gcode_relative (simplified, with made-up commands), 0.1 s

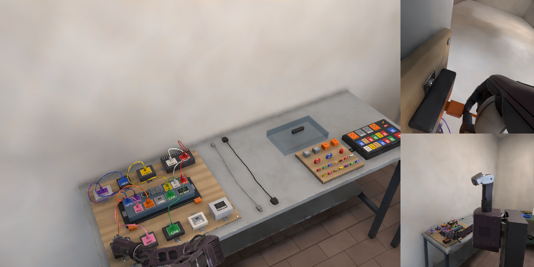R 513 -334 68, 80 -46 -38, 55 82 17, 0, tips 11 31 91, 16 44 92, 6 38 53, -8 36 47, -18 35 43. Base. Camera -316 41 1311, 52 -55 -65, -76 -65 -6

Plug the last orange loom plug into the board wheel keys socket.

G4 P0
